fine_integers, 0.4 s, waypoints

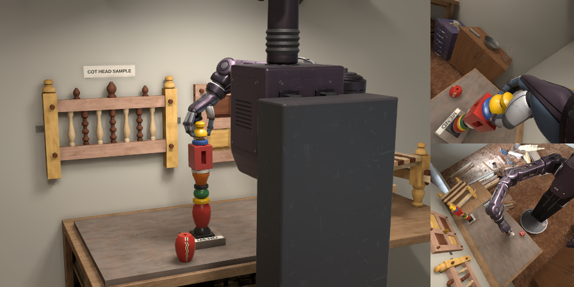R 595 -60 357, 0 0 -100, 3 100 0, 35, tips 13 17 104, 20 65 105, 5 65 105, -8 36 47, -18 35 42. Base. Camera -898 576 631, 89 -41 -19, -42 -91 0
59529,-5958,35657,460,31369,56,3541,1336,1705,10443,2033,6506,10494,481,6505,10524,-844,3579,4656,-1839,3548,4237,0,0,0

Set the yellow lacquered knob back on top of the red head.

59708,-6009,35682,7255,30541,6,1967,1633,4963,9191,1827,4990,10200,481,4746,9869,-844,3579,4756,-1839,3448,4337,-4,2,1
